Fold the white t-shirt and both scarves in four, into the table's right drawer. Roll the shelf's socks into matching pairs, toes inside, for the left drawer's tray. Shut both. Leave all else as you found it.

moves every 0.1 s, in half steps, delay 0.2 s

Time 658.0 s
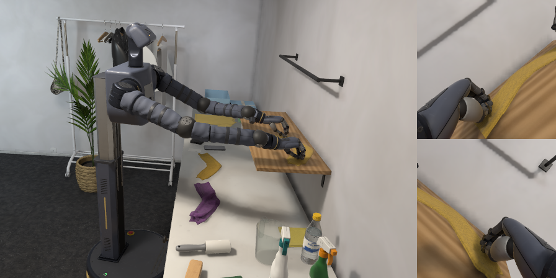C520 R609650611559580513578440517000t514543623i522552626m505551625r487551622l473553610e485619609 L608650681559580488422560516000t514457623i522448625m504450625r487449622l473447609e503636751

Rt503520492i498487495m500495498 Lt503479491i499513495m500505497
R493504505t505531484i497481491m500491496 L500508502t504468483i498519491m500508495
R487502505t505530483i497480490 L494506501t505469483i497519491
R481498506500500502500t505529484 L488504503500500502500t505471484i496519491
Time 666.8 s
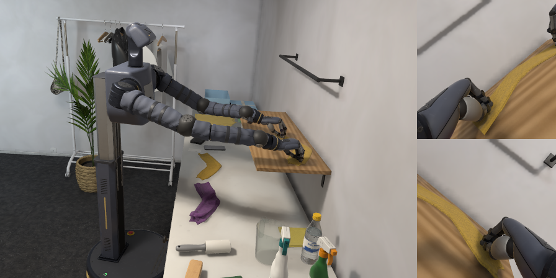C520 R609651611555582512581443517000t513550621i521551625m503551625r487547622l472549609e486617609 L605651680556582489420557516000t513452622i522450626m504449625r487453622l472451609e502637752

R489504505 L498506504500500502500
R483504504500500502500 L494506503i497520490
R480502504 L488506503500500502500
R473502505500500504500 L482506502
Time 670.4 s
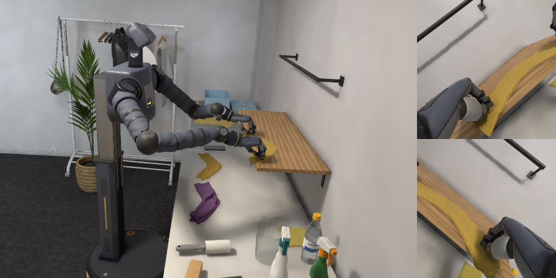C520 R566651610551585511583447517000t513551621i521551625m503552625r487547622l472549609e451622570 L564651680552585490417553517000t513451622i522450626m506448626r487453622l473451609e490650767

R499482508500500498500t503500499i499497498m501500499r500506500l500505500 L502484502498500498500t503497498i499504497m499502498r500494500l500495500
R499476506500500496500t502486503i500507500m501506500r500508500l500511500 L502476504t502512502i500493500m499494500r500493499l500490500
R499476508t502488503i500504500m500504500r500507500l500506500 L500476504498500496500t502510503i501497500m500497500r500493500l499494500
R495482508500498496500t502483503i500508500m500509500r501509500l498509500 L498480504499500494500t502515503i500491500m500491500r501491500l500491500
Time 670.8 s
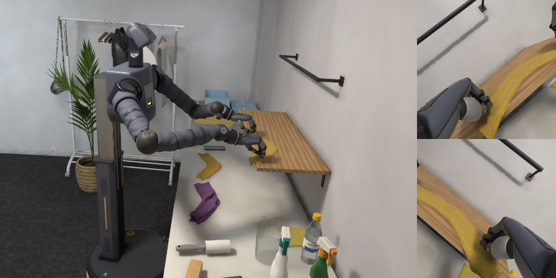C520 R566647610553584511583446517000t513549621i522553625m504553625r487552622l473554609e450621570 L564647680553584489417554517000t513453622i521447626m504447625r487448622l473446609e491649766

R491490505501498492500t501491501i499504500m500504500r500506500l500505500 L496488504499500492500t501507501i500496500m500496500r500494500l500495500
R480496500501500488500t500489500i499510500m500510500r500510500l500510500 L483494504499500490500t500511500i500490500m500490500r500490500l500490500
R468498499503500486500t500496500i500504500m500504500r500504500l501504500 L470500503497500486500t500503500i500498500m500498500r500497500l500497500
R456500496503500486500t500490500i500510500m500510500r500510500l500509500 L459500504495500485500t500510500i500491500m500491500r500490500l500490500e493516471
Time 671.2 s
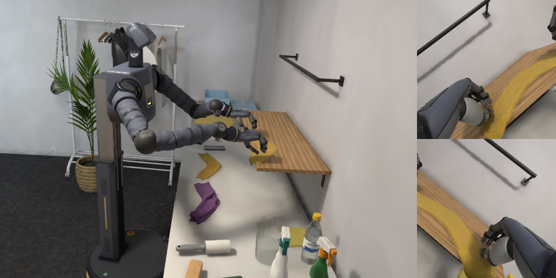C520 R564643610558581512579441516013t515533624i521561625m504561625r487561622l472563609e447622569 L563643680558581489421559516012t515466624i521439626m504439625r487439621l472437609e490650767

R452500495503500486500t500496500i500504500m500503500r500504500l500504500 L455502506495500485500t500503500i500498500m500498500r500497500l500497500e493516473
R454502496502500484500t500489500i500511500m500510500r500511500l500511500 L457502506497500486500t500511500i500489500m500490500r500489500l500489500
R460504496502498484500t500496500i500503500m500503500r500503500l500504500 L463506506497500486500t500502500i500498500m500498500r500498500l500498500
R472508499503498486500t500489500i500510500m500511500r500510500l500510500 L473510505497498486500t500510500i500490500m500490500r500491500l500491500
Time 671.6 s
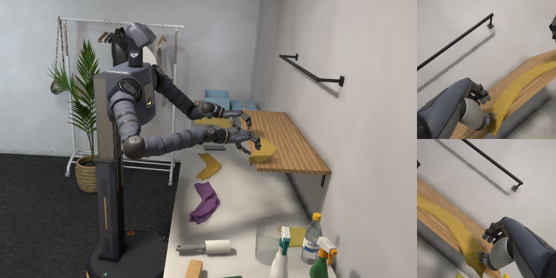C520 R554642608567574513572432515029t515525624i521569625m504569625r487570622l472572610e436628566 L554642680566574486428568515027t515474624i521432626m504432625r487431622l472429609e486653770

R482512502503500486500t500497500i500503500m500503500r500503500l500503500 L482514504497500486500t500502500i500498500m500498500r500499500l500499500
R488524503503500486500t500490500i500510500m500510500r500510500l501507500 L488522503497500486500t500510500i500490500m500490500r500490500l500490500
R490534501503500486500t500497500i500503500m500503500r500503500l500503499 L491534505497500486500t500502500i500498500m500498500r500498500l500498500
R494542501503500486500t500490500i500510500m500510500r500510500l500508500 L493544505495500485500t500510500i500491500m500491500r500490500l500490500
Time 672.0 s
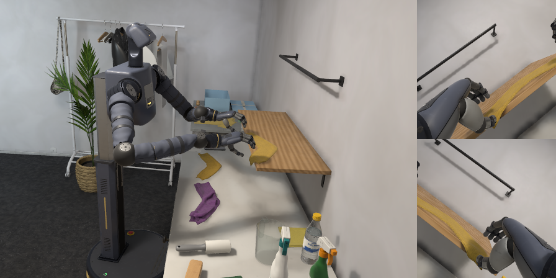C520 R549644607574566515564424514046t515517624i521577625m504577625r487578622l473580610e428637568 L549644680574566485436576513042t515481625i521425626m504425625r487425622l472422609e481657773

R496544502503500486500l500505500 L496544504495500485500t500510500i500491500m500491500r500491500l501494500e489520467
R498530502 L498530504
R500512502500502498500l500503499 Ll500497500
L502506504l499497499
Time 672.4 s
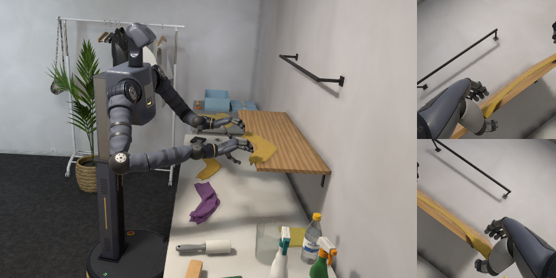C520 R548651607579558517557419512064t515508624i521587625m504587625r487587622l473587610e422649575 L548651680580558484443582511063t515492625i521414626m504414625r487414622l473413610e477659774

hold
R504504504 L504506504
R514508503 L512510503
R522514502 L522514504
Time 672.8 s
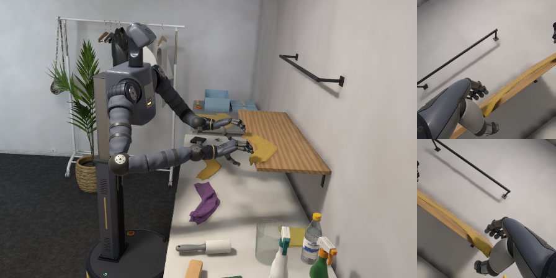C520 R548651607580558516557419512066t515507624i521587625m504587625r487588622l472590609e422649576 L548651680580558484443581512066t515494625i521413626m504413625r487412622l473413610e477659775

R526514503 L526516505
R528512503 L528516503
R526508503 L526510503
R526506503 L526506505
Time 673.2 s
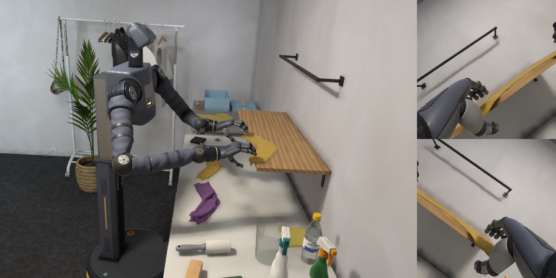C520 R553654607580558516557419512066t515507624i521587625m504587625r487588622l472590609e426650577 L553654680580558484443581512066t515494625i521413626m504413625r487412622l473413610e477659774

R528504503 L526504505
R528504505 L528504505
R526504505 L526506505
R520504504 L522504504
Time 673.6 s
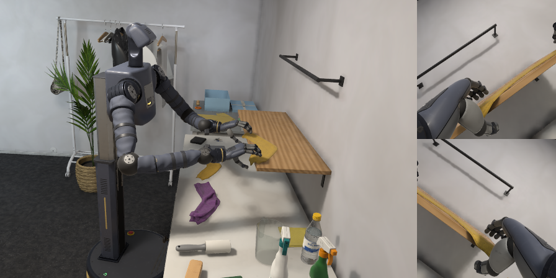C520 R559654606580558516557419512066t515507624i521587625m504587625r487588622l472590609e432649579 L558654680580558484443581512066t515494625i521413626m504413625r487412622l473413610e479658772

R512502503
hold
R500502504
Rt500502500i500499500r500498500l500498501 Lt500498500i500501500m500502500r500501500l499499499
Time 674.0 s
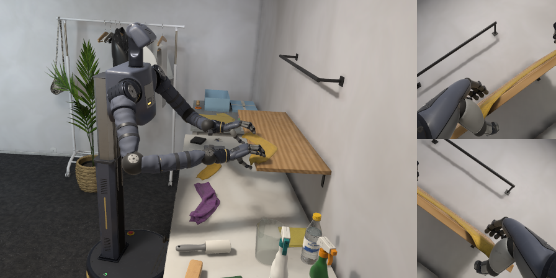C520 R562654606580558516557419512066t515507624i521587625m504587625r487588622l472590609e434649579 L561654680580558484443581511066t515494625i521413626m504413625r487412622l473413610e480658772

Rt500501500i500498500m500498500 L502504504t501492500i500503500
R502500504r500499500 Lt500498500i500501500
Rl500500499 Lt501489500i500505500m500503500r500501500
Rt500503500i500497500m500497500r500498500l500498500 L502502504t500500499i500502500r500503500l499498499
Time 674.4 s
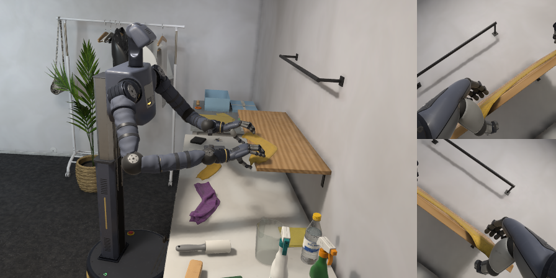C520 R561654607580558516557419512063t515508624i521586625m504586625r487586622l472588610e434649579 L561654680580558484443581511060t515489625i521415626m504414625r487413622l473416611e480658772

R500500502t501508500i500496500m500499500l500498500 L500500504t500494500l499499499
R498496502t500504500m500497500r500497500l500497500 L500498504t499501500i500502500m500503500r500503500l499496499e518500464
R498494504t500509500i500496500m500497500r500496500l500496500 L498496504t500494500i500503500m500502500r500503500l499500498
R498494504t501519497i500489499m500493499r500494500l500495500 L498494504t500499500m500503500r500503500l499495498
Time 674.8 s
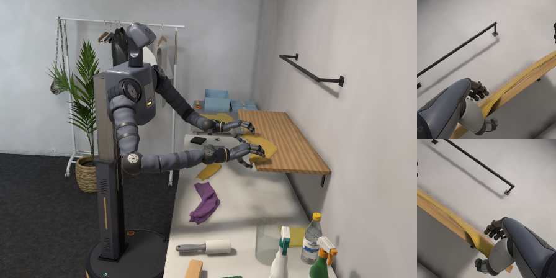C520 R561653606580558516557419512055t515513624i521582625m504584625r487584622l473586610e434649579 L561654680580558484443581511053t515485624i521417626m504417625r487416622l473417611e481657772

R498492504t500501500i500499500m500499500 L497492506t500494499i500503499r500505500l500504499
R496492504t501511499i500493500m500495500r500493500l500493500 L497492506t501483497i500509499m500506499r500506500l500506499
R496492504t499493502i500500501m500498501r500497500l500498500 L495494506t500499500i500502500m500501500r500506500l500506500
R498494502t500503500i500496500m500499500r500496500l500495500 L496496504t501489498i500508499m500505499r500506500l500507500
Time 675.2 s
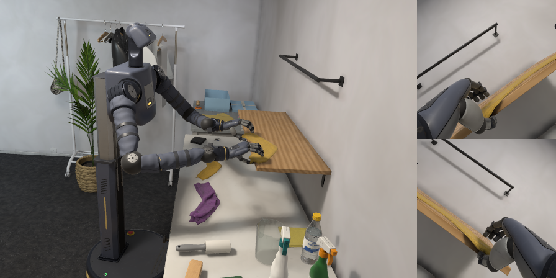C520 R560651606580558516557419512042t516521624i521577625m504580625r487578622l473580609e434648578 L560651680580558484443581511042t515478624i521423625m504421625r487421622l473419609e481657773

R498496502t501517496i500489498m500495499r500495500l500495500 L498498504t499506501i500501500m500503500r500503500l500503500
R498498504t500501500i500497500m500495500r500496500l500497500 L500500504t500497500i500504500m500502500r500504500l500505500
R498498504i500499500l500498500 L499500506t501484496i500509498m500505499r500504500l500504500
Rt499493502i500501501m500496501r500497500l500497500 L499500506t500500501i500504501m500504501r500504500l500504500
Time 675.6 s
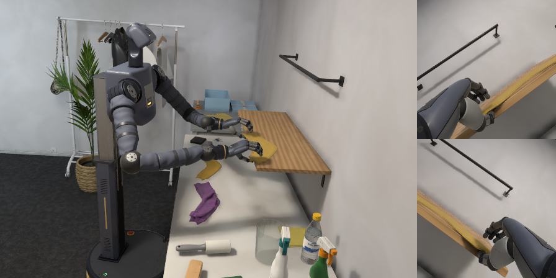C520 R559650606580558516557419512023t516532622i521567624m504574625r487572622l473574609e433647577 L559650680580558484443581511034t515475624i521427625m504425625r487427622l473425609e481657773

R500500502t500497501i500501500m500498500r500497500l500496500 L500500504
R500498502t500509498i500495499r500495500l500495500 L500500504i500500501m500504500r500504500l500504500
Rt500502500i500497500m500497500r500497500l500497500 Lt500502501m500503500
R498500504t500507498i500496499m500498499r500496500l500497500 L499502506t500490498i500506498m500503499r500505500l500505500
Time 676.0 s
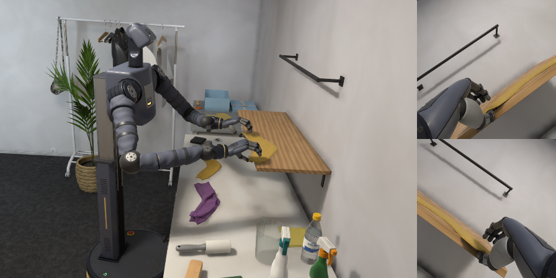C520 R559649606580558516557419512029t515526624i521569625m504571625r487569622l473570610e433646576 L559649680580558484443581512028t515474624i521432626m504429626r487431622l473429609e481657773

Rt502518494i499491497m500493498l500497500 L497502506t500497500i500503500m500503500r500503500l500503500
Rt500501501i500498500m500495500 Lt500491498i500504499r500504500l500504500
Rm500497501 Lt502479492i499511497m500507498r500503500l500503500
Rt499493503i500504502m500502501r500498500l500498500 Lt500500501i500502500m500504500r500502500l500502500
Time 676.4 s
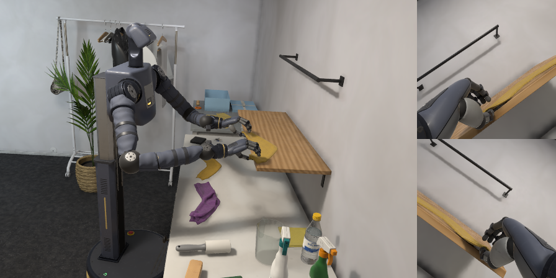C520 R559649606580558516557419512009t516539621i521561623m504565624r487565622l473567610e432646576 L558649680580558484443581511019t515469624i521436625m504433625r487436622l473434609e481657773

R500502504t501515495i500493498m500496499r500496500l500496500 L502504504t500503501i500498501m500501500r500502500l500502500
Rt500501500i500501500m500499500 L500504504t501495499i500503500m500502500r500503500l500503500
Rt501514495i500493498m500495498 Lt503476490i500513496m500507498r500504500l500504500
R500502502t499491503i500502502m500499501r500501500l500501500 Lt502477491i500513496m500507498
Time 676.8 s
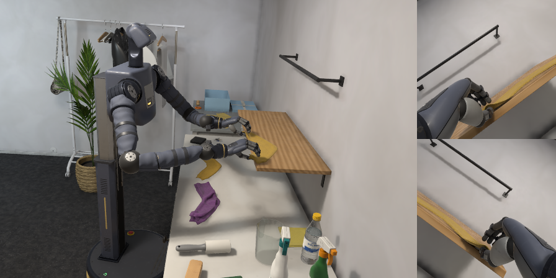C520 R558649606580558516557419512006t516541621i521560624m504563624r487562622l473563610e432646576 L558649680580558484443581511010t516463623i521439625m504437625r487439622l473437609e481657773

Rt500503499i500498500m500499500r500499500l500499500 Lt499506502i500498501m500499501
Rt502514494i500493498m501496499r500498500 Lt500499500i499504499m500499501r500502500l500502500
Rt505534482i499482492m501490496r500497500l500497500 L500504504t500493498i499507498m500502500r500502500l500502500
R500504504t504526486i499486494m500491497 Lt501488496i499508498m500504499
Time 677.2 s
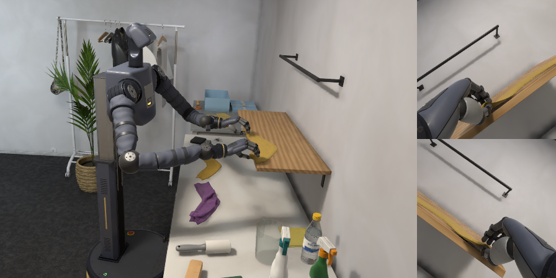C520 R558649606580558516557419512003t516542621i521559624m504561624r487561622l473562610e432646576 L558649680580558484443581512002t516458622i521442625m504440624r487442622l473440609e481657773

R498506504t499490504i500503501m500503502r500498500l500498500 L499506506t502480490i499513495m500506497r500502500l500502500
Rt501506498i500493498m500498500r500498500l500498500 L497508506t503476487i499517493m500507497
R500506504t504522488i499483493m501493497r500498500l500498500 L498508504t504472485i499519492m500508497r500502500l500502500
R500506502t506533479i499478490m500489495r500498500l500498500 L500508504t504472484
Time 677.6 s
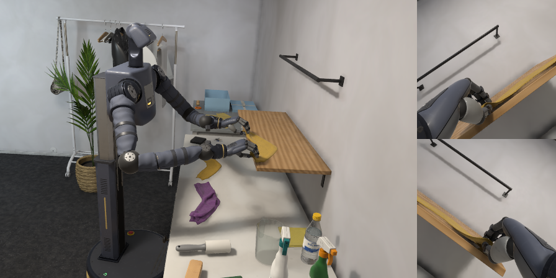C520 R558649606580558516557419512000t515545621i521559624m504559624r487558622l473560610e432646576 L557649681580558484443581511000t516456622i520442625m504443623r487445622l473443609e480657774

Lt504473485
Rt506530481l500499500 Lt504475487i502519493r500501500l500501500
Rm501491496r500498500l500498500 Lt505472484i502521491m501507497r500501500
Rt506529480i499477490 Lt506466478i501525489m501509496l500501500
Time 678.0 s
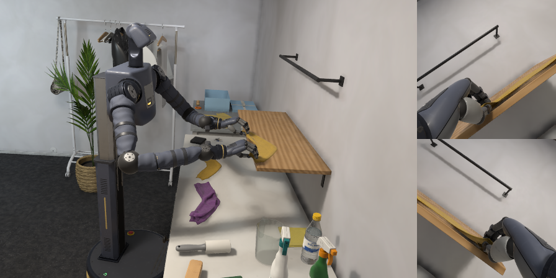C520 R558650605580558516557419512000t515549620i521559624m503556623r487556622l473558610e431647576 L557650681580558484443581511000t515456622i518441625m504444624r487446622l473444609e480657774

R500504504t506530480i499476490m501491496 Lt506464477i499526488m501510496r500501500l500501500
hold
Rm501491496r500499500l499499500 L500504504r500501500l500501500
Rt505530480i498475489m502491496 Lt505464476i497527487m500511495r500502500l500501500
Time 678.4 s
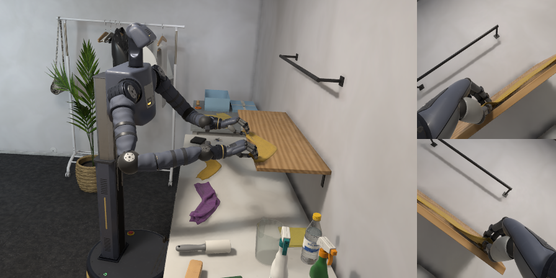C520 R557650605580558516557419512000t516550620i522559625m503555623r487554622l473556610e431647576 L557650681580558484443581512000t517455622i522441626m504444624r487447622l473445609e480657774

Rr500498500l500498500 Lt506466478
Rm501490496 Ll500501500
hold
Ri499474488
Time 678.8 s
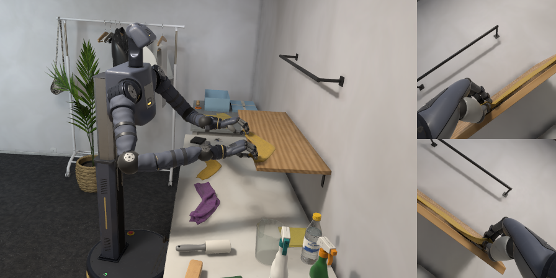C520 R557650605580558516557419512000t516550620i521559625m504555624r487553622l473555610e431647576 L557650681580558484443581511000t514452621i522442626m503444624r487449622l473446609e480657774

L502504504
hold
Rt506531479
hold
R498492504500500502500 L498494504500500502500
R494478503499500506500 L494482503501500506500
R489472505497500510500 L488474503501500510500
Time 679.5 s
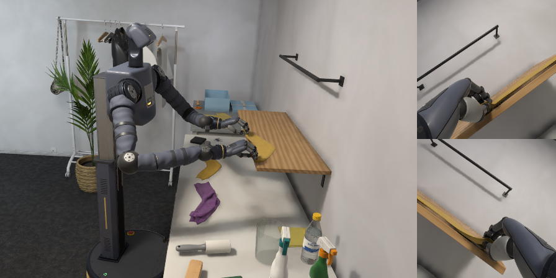C520 R557650605579559516557419512000t516551620i521560625m504554624r487552622l473554610e431646575 L557650681580558484443581512000t514452621i522442626m503444624r487449622l473447609e480657774

R485472505497500510500m501490494 L486474503501500510500e527492454
R483476504497500510500 L484478502501500510500
R483482504499500510500e474436457 L483482504503500510500
R482488504499500512500e472438459 L482488504503500510500
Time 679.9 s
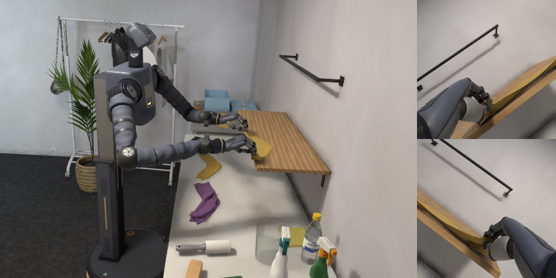C520 R554644606576564515562423513000t516551620i521560625m503554624r487552622l473554610e431636569 L554644680576564484438577513000t514452621i522442626m503444624r487449622l473447609e483655773

R480492502497500512500 L480494502501500510500
R476496504497500510500 L476498502501500510500
R469500505497500510500 L472502503501500510500
R463502504499500512500 L466504503501498510500
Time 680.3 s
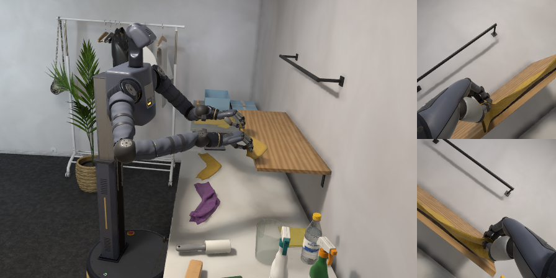C520 R550641605571570514568428514000t516551620i521560625m503554624r487552622l473554610e429627564 L549641680570569486432572514000t514452621i522442626m503444624r487449622l473447609e484655772

R461502504499500512500 L460504502501498510500
R461504504497500510500 L460506502503500512500e512506443
R463506504497500510500 L464508502503500512500e514504441
R471506507499498510500 L471508505501500510500
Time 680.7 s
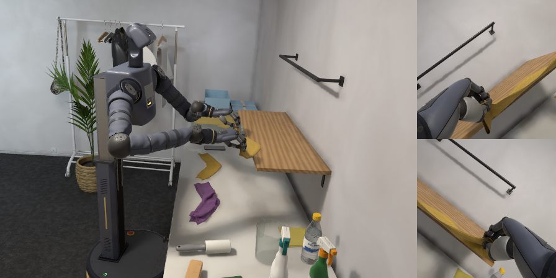C520 R541641606565575513574434515000t516551620i521560626m503554624r487552622l473554610e424621560 L541641680565575487427566515000t514452621i522442626m503444624r487449622l473447609e483656770

R479508508499500510500 L477512506501500508500
R487512511497500508500 L487514511501500506500
R492518517 L490518517500500504500
R493524527500500502500 L495526528500500504500
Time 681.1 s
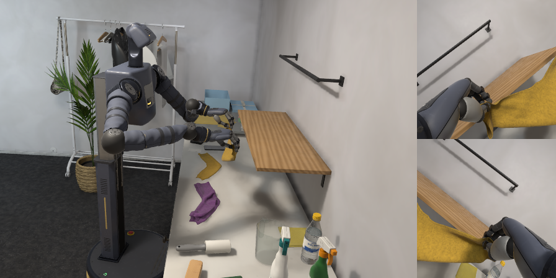C520 R535642606560579512578439516000t516551620i521560626m503554624r487552622l473554610e421617559 L534643680560579488423561516000t514452621i522442626m503444624r487449622l473447609e482657769

R494530538500500502500 L497534536
R498536544 L496538544500500502500
R499540550500500502500 L497542552500498502500
R499542554 L501544556500498502500e487504513
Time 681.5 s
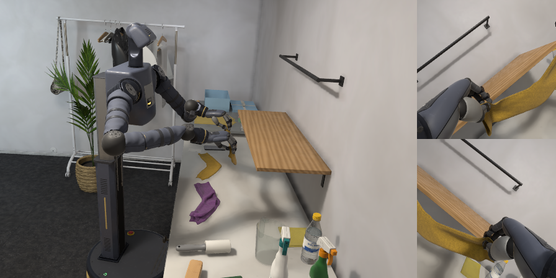C520 R533648611558580512579440516000t516551620i521560626m503554624r487552622l473554610e422623561 L532648685558580488421560516000t514452621i522442626m503444624r487449622l473447609e477658777

R498544558500500502500 L500546558500500502500e488500519
R500544560e495524510 L500546560e484500519
R502542562500502502500e497524512 L502544564500500502500e482500518
R502538562500502504500e495526514 L502542564e484496517
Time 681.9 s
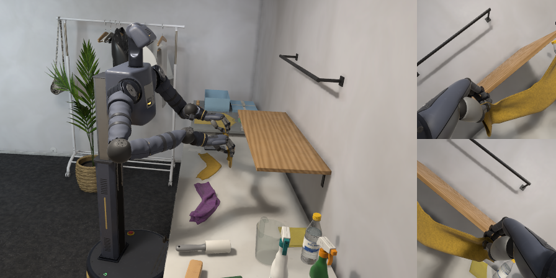C520 R532656623557581512579442517000t516551620i521560626m503554624r487552622l473554610e427633566 L532656696557581488421558516000t514452621i522442626m503444625r487449622l473447609e470655791

R502536562 L502540562500500504500
R502530559498500502500 L504534561
R505526555 L504528559
R505522553 L505524555
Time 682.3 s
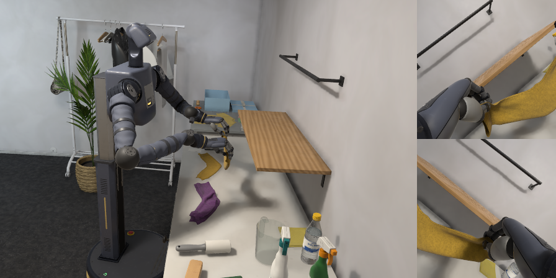C520 R532664635556582512581443516000t516551620i521560626m503554624r487552622l473554610e432643573 L532664709556582488419557517000t514452621i522442626m503444625r487449622l473447609e463648804

R505520553 L505522555500498500500
R505518553 L505520555
R505518553 L505520555
R505518553 L505520555e499492506
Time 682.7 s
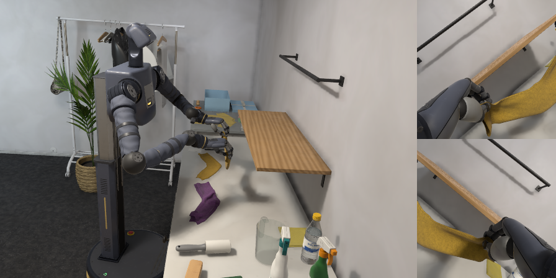C520 R533668646556582511581443517000t516551620i521560626m503554624r487552622l473554610e436651582 L532668720555583489419557516000t514452621i522442626m503444625r487449622l473447609e457641813

R505516551 L505520555
R505516553e494506503 L505518555
R505518553 L505518557
R505516555 L505518557
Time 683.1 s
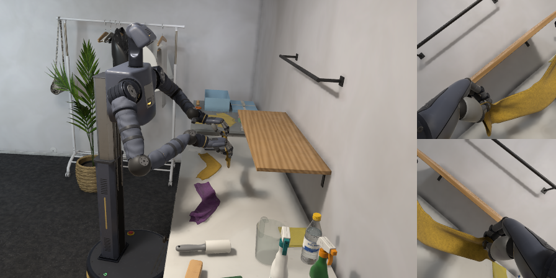C520 R534671657556582511581443517000t516551620i521560626m503554624r487552622l473554610e440657590 L534671731555583489419557516000t514452621i522442626m503444625r487449622l473447609e453632819

R505516555 L505518557
R505514555 L505516557
R507516555 L506516559
R507516555e497506508 L506516559
